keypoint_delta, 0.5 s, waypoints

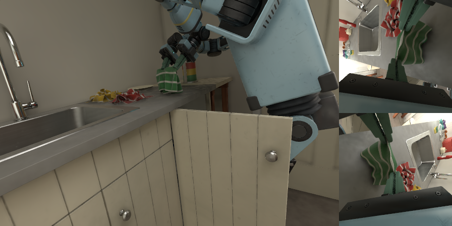R -30 17 968, -37 69 -62, -54 -71 -46, 4. L 33 16 896, -66 69 -29, 53 71 46, 4. Base. Camera 1064, -3 26 96, 99 12 0

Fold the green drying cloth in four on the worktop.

R517515518504503501499497497 L517515517498497498503503502 B499500500
